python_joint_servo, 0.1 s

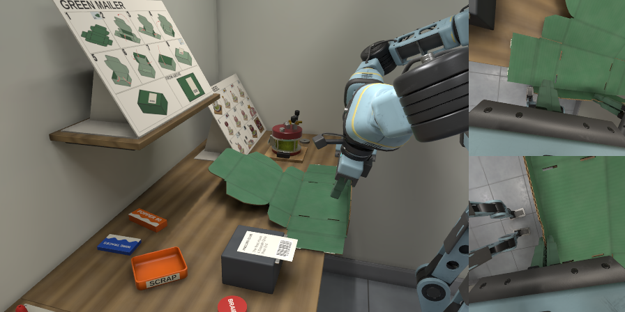R joints 75 27 -106 105 60 -59 -4, 339 -50 807, 3 21 -98, 100 0 3, 3. L joints 84 45 -110 120 50 -59 88, 375 151 870, 25 -17 -95, -3 -98 17, 0. Torso joints 514. Base. Camera 363 966 1286, 29 -88 -38, -95 -31 -2
right.servo_j([1.303, 0.471, -1.855, 1.835, 1.048, -1.026, -0.066])
right.gripper.move(0.003)
left.servo_j([1.468, 0.779, -1.914, 2.096, 0.869, -1.028, 1.535])
left.gripper.move(0.000)
torso.move(0.514)
base.move(0.000, 0.000, 0.000)

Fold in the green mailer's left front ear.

right.servo_j([1.303, 0.469, -1.855, 1.829, 1.058, -1.027, -0.072])
right.gripper.move(0.005)
left.servo_j([1.417, 0.805, -1.950, 2.178, 0.762, -1.054, 1.628])
